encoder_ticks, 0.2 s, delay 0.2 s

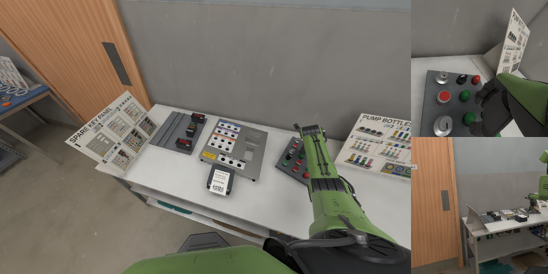R joints 29 40 54 -74 68, 500 -614 78, 0 0 -100, 7 -100 0, 35, tips 15 22 124, 24 72 125, 6 72 125, -10 40 66. Torso joints 830. Base. Camera 127 -8 721, 64 -7 -76, -10 -99 0
2378,2502,2660,1201,2827,35,15,22,124,24,72,125,6,72,125,-10,40,66,830,0,0,2048

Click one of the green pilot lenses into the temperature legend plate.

2372,2497,2648,1228,2819,35,14,22,124,24,72,125,6,72,125,-10,40,66,830,0,0,2048
